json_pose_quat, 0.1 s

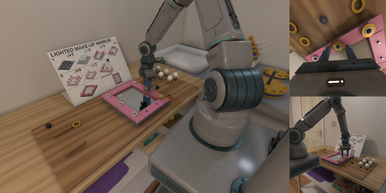R 485 -170 64, 1 0 -100, -87 50 -1, 50. Base. Camera 19 410 534, 52 -62 -59, -77 -64 0
{"arm": {"position": [0.485, -0.170, 0.064], "rotation": [0.003, -0.500, 0.866, -0.002], "gripper": 0.050}, "base": [0.000, 0.000, 0.000]}

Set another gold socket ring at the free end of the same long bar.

{"arm": {"position": [0.487, -0.174, 0.069], "rotation": [0.003, -0.508, 0.861, -0.002]}}
